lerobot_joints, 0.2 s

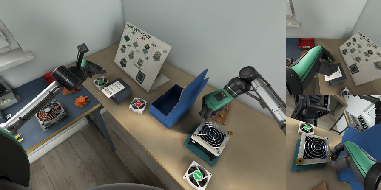R joints 46 24 -38 59 77 -99 -103, 479 -172 124, 0 0 -100, -52 85 0, 10, tips 16 33 124, 24 57 126, 6 59 125, -10 43 56, -22 42 50. L joints -5 46 -3 118 11 -53 106, 524 334 247, 65 -41 -64, -54 -84 0, 8, tips 15 -31 124, 15 -63 125, 7 -44 74, -10 -40 66, -21 -39 60. Torso joints 394. Base. Head 15 48. Camera 82 20 650, 64 17 -75, 26 -97 0
{"right_j1.pos": 46.1, "right_j2.pos": 23.9, "right_j3.pos": -37.9, "right_j4.pos": 58.6, "right_j5.pos": 77.3, "right_j6.pos": -99.3, "right_j7.pos": -102.9, "right_grip.pos": 10, "right_thumb_x.pos": 15.7, "right_thumb_y.pos": 33.3, "right_thumb_z.pos": 124.1, "right_index_x.pos": 24.4, "right_index_y.pos": 56.9, "right_index_z.pos": 125.8, "right_middle_x.pos": 6.2, "right_middle_y.pos": 59.3, "right_middle_z.pos": 125.3, "right_ring_x.pos": -9.7, "right_ring_y.pos": 43.4, "right_ring_z.pos": 55.6, "right_little_x.pos": -22.1, "right_little_y.pos": 42.0, "right_little_z.pos": 50.5, "left_j1.pos": -4.9, "left_j2.pos": 46.3, "left_j3.pos": -2.5, "left_j4.pos": 117.6, "left_j5.pos": 10.5, "left_j6.pos": -53.5, "left_j7.pos": 105.9, "left_grip.pos": 8, "left_thumb_x.pos": 14.9, "left_thumb_y.pos": -30.9, "left_thumb_z.pos": 124.5, "left_index_x.pos": 15.2, "left_index_y.pos": -63.1, "left_index_z.pos": 125.2, "left_middle_x.pos": 6.6, "left_middle_y.pos": -43.9, "left_middle_z.pos": 74.4, "left_ring_x.pos": -9.8, "left_ring_y.pos": -40.2, "left_ring_z.pos": 66.0, "left_little_x.pos": -21.1, "left_little_y.pos": -38.8, "left_little_z.pos": 59.8, "t1.pos": 393.9, "forward.pos": 0.0, "left.pos": 0.0, "turn_left.pos": 0.0, "pan.pos": 14.9, "tilt.pos": 48.0}

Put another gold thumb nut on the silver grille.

{"right_j1.pos": 46.2, "right_j2.pos": 23.6, "right_j3.pos": -38.0, "right_j4.pos": 57.9, "right_j5.pos": 77.1, "right_j6.pos": -99.1, "right_j7.pos": -103.3, "right_grip.pos": 0, "right_thumb_x.pos": 16.9, "right_thumb_y.pos": 44.4, "right_thumb_z.pos": 120.9, "right_index_x.pos": 22.9, "right_index_y.pos": 50.9, "right_index_z.pos": 123.6, "right_middle_x.pos": 6.0, "right_middle_y.pos": 54.7, "right_middle_z.pos": 123.5, "right_ring_x.pos": -9.9, "right_ring_y.pos": 42.7, "right_ring_z.pos": 55.7, "right_little_x.pos": -21.7, "right_little_y.pos": 42.0, "right_little_z.pos": 50.5, "left_j1.pos": -4.9, "left_j2.pos": 46.4, "left_j3.pos": -2.5, "left_j4.pos": 117.6, "left_j5.pos": 10.5, "left_j6.pos": -53.5, "left_j7.pos": 105.9, "left_grip.pos": 8, "left_thumb_x.pos": 15.2, "left_thumb_y.pos": -30.4, "left_thumb_z.pos": 124.1, "left_index_x.pos": 15.7, "left_index_y.pos": -62.5, "left_index_z.pos": 125.3, "left_middle_x.pos": 6.5, "left_middle_y.pos": -43.9, "left_middle_z.pos": 74.6, "left_ring_x.pos": -9.9, "left_ring_y.pos": -40.3, "left_ring_z.pos": 65.4, "left_little_x.pos": -20.8, "left_little_y.pos": -39.1, "left_little_z.pos": 59.0, "t1.pos": 393.9, "forward.pos": 0.0, "left.pos": 0.1, "turn_left.pos": 0.0, "pan.pos": 14.8, "tilt.pos": 48.0}
